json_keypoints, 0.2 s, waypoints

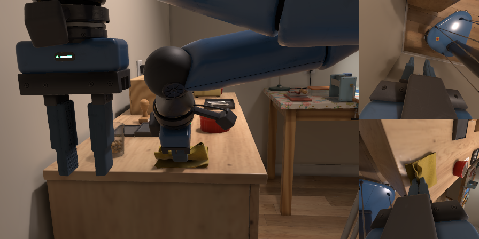R 442 49 31, 47 -44 -76, 56 -52 65, 8. L 275 306 124, -1 0 -100, -68 -74 0, 27. Camera -34 423 236, 77 -60 -22, -62 -78 -3
{"right": {"points": [385.2, 102.1, 123.0, 434.2, 56.7, 22.3, 449.6, 42.1, 40.2]}, "left": {"points": [275.5, 306.0, 243.7, 258.9, 288.8, 123.7, 290.9, 323.8, 123.6]}}

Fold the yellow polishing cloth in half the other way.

{"right": {"points": [384.9, 101.5, 122.9, 428.3, 61.1, 16.0, 454.4, 36.5, 46.1]}, "left": {"points": [275.7, 306.0, 243.6, 259.1, 288.9, 123.6, 291.0, 323.8, 123.6]}}
